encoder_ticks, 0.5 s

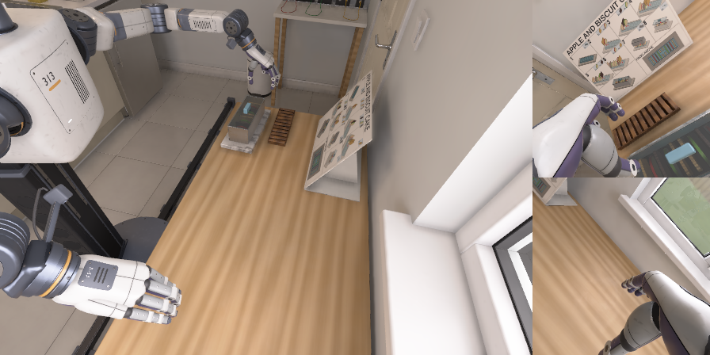R joints 16 135 -43 134 87 -13 36, 369 -432 249, 0 0 -100, 100 0 0, 96, tips 15 -12 123, 21 106 124, 4 106 125, -13 107 122, -28 104 102. L joints 64 67 -61 94 75 -60 8, 600 377 197, -1 2 -100, -95 30 2, 73, tips 15 -3 124, 24 -90 125, 6 -91 125, -10 -41 66, -21 -39 59. Torso joints 663. Base. Camera 562 -599 732, 5 67 -74, 100 -4 3
2227,3589,1558,3571,3035,1896,2453,96,15,-12,123,21,106,124,4,106,125,-13,107,122,-28,104,102,2779,2813,1349,3122,2903,1370,2139,73,15,-3,124,24,-90,125,6,-91,125,-10,-41,66,-21,-39,59,663,0,0,2048

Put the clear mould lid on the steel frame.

2227,3589,1558,3571,3035,1896,2453,96,15,-12,123,21,106,124,4,106,125,-13,107,122,-28,104,102,2799,2789,1358,3067,2917,1353,2099,73,15,-3,124,24,-90,125,6,-91,125,-10,-40,66,-21,-39,60,663,0,0,2048
